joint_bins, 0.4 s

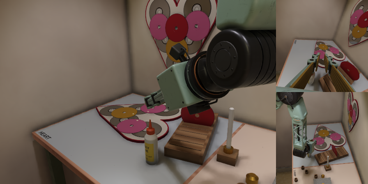R joints 24 50 133 -90 -61 -9, 636 49 181, 33 81 -49, 94 -34 7, 20. Torso joints 230. Camera 192 -330 411, 67 67 -32, 69 -72 -6

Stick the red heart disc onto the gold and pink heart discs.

115 117 75 56 149 202 30 128
